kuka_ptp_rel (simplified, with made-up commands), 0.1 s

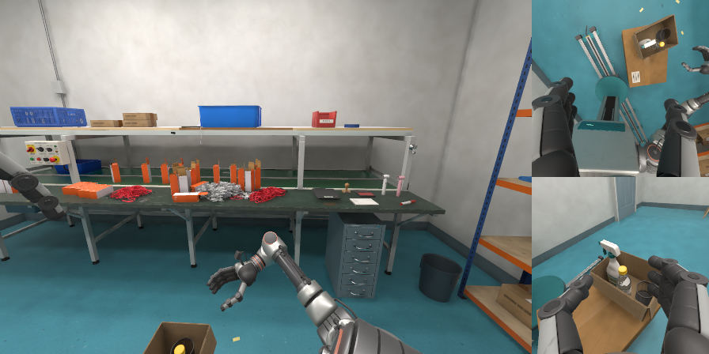R joints 9 42 24 87 106 -95 22, 527 -483 732, 38 86 -35, 91 -41 -1, 79, tips 0 -50 145, 23 47 147, 0 48 147, -23 48 147. L joints 144 -7 -124 51 -26 102 -43, 478 -76 1180, 0 0 -100, 0 -100 0, 126, tips 0 76 145, 23 -74 147, 0 -74 147, -23 -74 147. Torso joints 513. Base. Camera 98 -80 1293, 50 -83 -25, -85 -52 0

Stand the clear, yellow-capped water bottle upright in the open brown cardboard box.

R: GRIP(79.7)
